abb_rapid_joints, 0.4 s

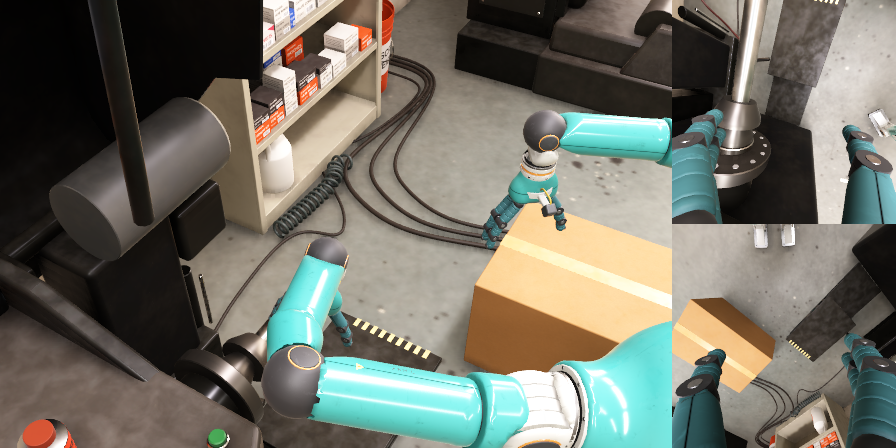R joints 130 34 -73 81 102 -97 -13, 505 46 941, 0 0 -100, 0 100 0, 126, tips 0 -75 146, 12 74 147, -12 74 147. L joints 33 109 -13 110 -90 68 -94, 475 476 823, 21 12 -97, -52 -82 -21, 126, tips 0 75 145, 12 -74 147, -12 -74 147. Torso joints 352. Camera -408 598 1925, 71 -14 -69, -23 -97 -3
T_ROB_R: MoveAbsJ [130.2,34.0,-73.1,80.9,102.3,-97.0,-13.3], vmax, fine, tool0;
T_ROB_R: g_MoveTo 126.1;
T_ROB_R: Set_thumb [0.0,-74.9,145.6];
T_ROB_R: Set_index [11.5,73.6,146.7];
T_ROB_R: Set_middle [-11.5,73.6,146.7];
T_ROB_L: MoveAbsJ [33.4,108.8,-13.0,109.7,-89.7,67.6,-94.0], vmax, fine, tool0;
T_ROB_L: g_MoveTo 126.1;
T_ROB_L: Set_thumb [0.0,75.1,145.4];
T_ROB_L: Set_index [11.5,-74.1,146.5];
T_ROB_L: Set_middle [-11.5,-74.1,146.5];
Set_torso [351.5];

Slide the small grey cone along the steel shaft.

T_ROB_L: MoveAbsJ [41.3,111.5,-26.8,108.0,-93.4,61.1,-99.4], vmax, fine, tool0;
